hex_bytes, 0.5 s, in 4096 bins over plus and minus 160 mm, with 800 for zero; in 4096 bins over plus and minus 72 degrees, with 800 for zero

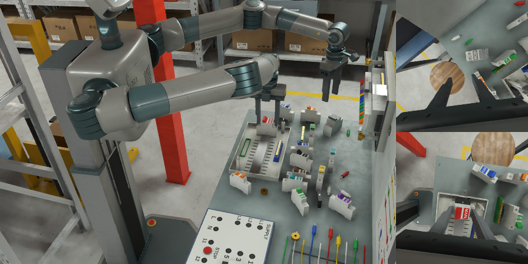R 192 910 1231, 1 100 1, 95 0 -33, 58. L 455 865 1317, 1 100 -1, -73 0 -68, 60. Base. Camera 977, -6 61 79, 100 9 0

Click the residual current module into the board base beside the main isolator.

7B68316A48008098118B7A49ACA8658038FF801889800800800
